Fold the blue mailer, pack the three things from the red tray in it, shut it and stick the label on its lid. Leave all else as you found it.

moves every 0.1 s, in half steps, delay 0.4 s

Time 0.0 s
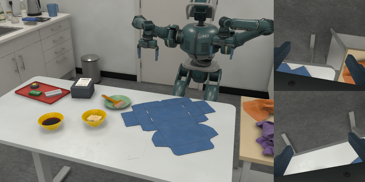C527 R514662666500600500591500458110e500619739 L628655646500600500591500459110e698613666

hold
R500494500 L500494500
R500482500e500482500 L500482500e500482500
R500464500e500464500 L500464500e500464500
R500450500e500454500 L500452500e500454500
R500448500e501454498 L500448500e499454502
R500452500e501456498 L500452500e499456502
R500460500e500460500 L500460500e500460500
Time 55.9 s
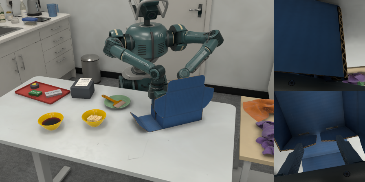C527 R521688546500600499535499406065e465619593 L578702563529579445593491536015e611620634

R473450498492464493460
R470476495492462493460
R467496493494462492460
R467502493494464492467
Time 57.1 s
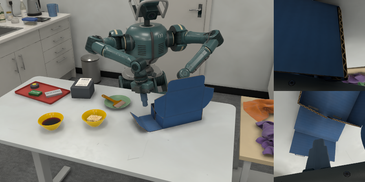C527 R506680546515598490581481445000e440615596 L578702564528579446593491535015e611620634

R469510487492464493500
R473512482492464493500
R474516478494464492500
R477518472492464491500
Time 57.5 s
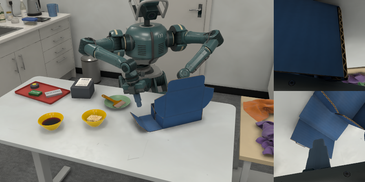C527 R498680545524597489592474470000e430618599 L578702564528579446593491535015e611620634

R478522468491464492500
R479528466492464493500e501524496
R480538465492464491500e508528491
R485548466495466488500
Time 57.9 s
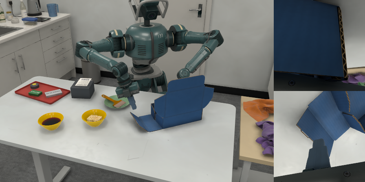C527 R492682542532594491595468497000e424623600 L578702564528579446593491535015e611620634

R493548478498478487500
R501542490502490489500
R505538497503496490500
R508538497503498490500e500544500 Le495522490
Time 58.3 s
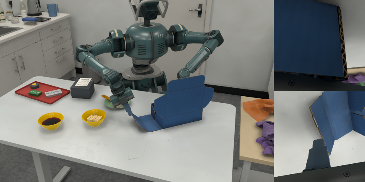C527 R487688535540591495589462523000e424629600 L578702564528579446593491535015e611620634

R511538496502498489500e499572504
R517536502503500487500e500580506
R542528512509500481500e508564507 Le489516491
R565516519508500478500
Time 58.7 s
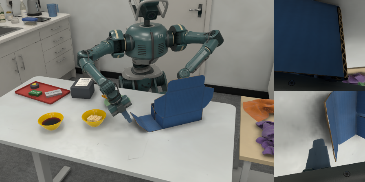C527 R487696534548588499584454530000e425636599 L578702564528579446593491535015e611620634

R564508518506500484500
R546506514504500493500
R526502507503500497500
hold
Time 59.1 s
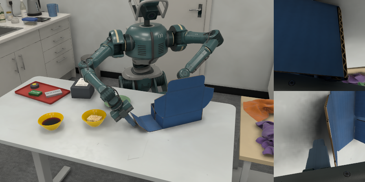C527 R494702536559581503577443528000e426650600 L578702564528579446593491535015e611620634

hold
hold
hold
hold
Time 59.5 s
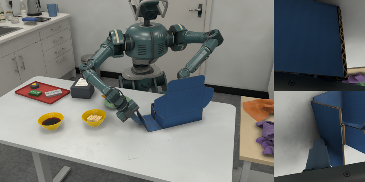C527 R501702538563578504574439527000e427653599 L578702564529579446593491535015e611620634

R510494501500500500500
R514480502499500504500
R519470503497500513500
R522466505494498519520
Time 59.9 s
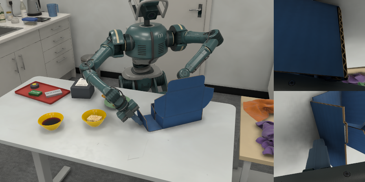C527 R501702538563578504574439527000e427653599 L578702564528579446593491535015e611620634

R522468505492498525500
R520472504491500529535
R522476505490500533500
R526476507488498535523
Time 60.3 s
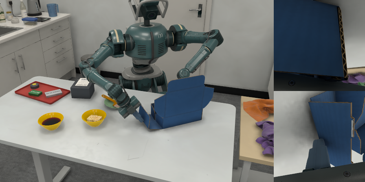C527 R502697539558581502578444528000e427650599 L578702564529579446593491535015e611620634

R532478509487498536500
R536484510489500538500
R538490511487500539500
R536496510487500536505
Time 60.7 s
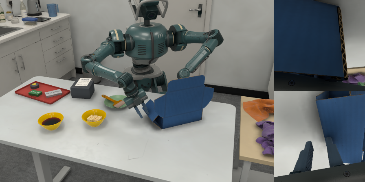C527 R506690540540592495588464532031e431642596 L578702564529579446593491535015e611620634

R526514507492500525500
R516532503497500513505
R504540498
R504542498500500503500e503506500
